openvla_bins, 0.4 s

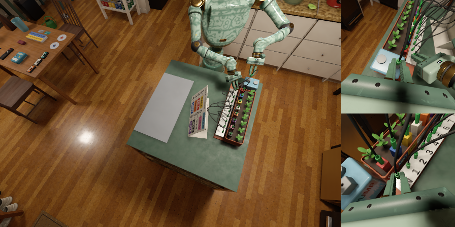R 528 -206 1285, 35 87 34, -91 40 -9, 13. L 619 -302 1215, -10 92 37, -97 -17 17, 13. Base. Camera 2093, -9 -42 -90

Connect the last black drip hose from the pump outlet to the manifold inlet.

129 132 133 128 128 128 1 128 134 132 128 128 128 0 128 128 128
